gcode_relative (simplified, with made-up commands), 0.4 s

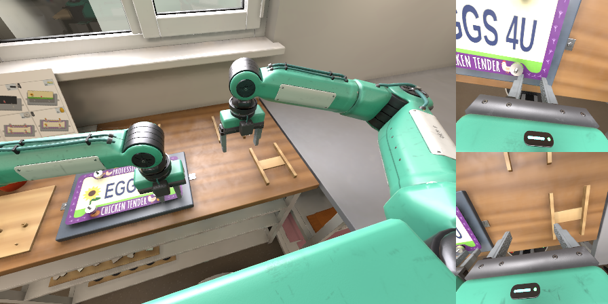R 499 -169 116, 1 0 -100, 0 -100 0, 92. L 422 63 50, 1 0 -100, -1 -100 0, 36. Base. Head -16 48. Camera 130 -24 523, 64 -18 -75, -28 -96 0

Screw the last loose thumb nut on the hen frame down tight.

T1 G91 G1 X0.2 Y1.0 Z0.1
T2 G91 G1 X16.9 Y29.2 Z0.0 A0.0 B0.0 C0.0 S36.3
M100 (base) -0.1 0.3 0.0
